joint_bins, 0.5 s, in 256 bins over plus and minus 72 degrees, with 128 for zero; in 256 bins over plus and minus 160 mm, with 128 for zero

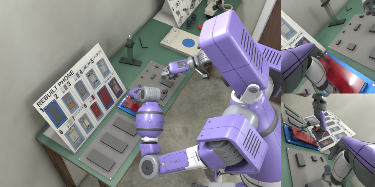R joints 29 57 -15 132 46 -38 -2, 466 -161 72, 47 17 -87, 59 67 45, 8, tips 18 30 106, 18 63 108, 6 44 74, -10 40 66. L joints 68 23 -46 112 28 -87 31, 514 20 35, 0 -1 -100, -91 41 -1, 59, tips 15 4 124, 15 -96 125, 6 -44 74, -10 -40 66. Torso joints 408. Base. Camera 87 708 1159, 32 -52 -79, -85 -53 0

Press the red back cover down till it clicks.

127 128 128 128 128 128 128 23 128 128 128 128 128 128 128 128 128 128 128 128 132 128 132 132 133 120 128 152 128 128 128 128 127 128 128 128 128 128 128 128 128 128 128 128
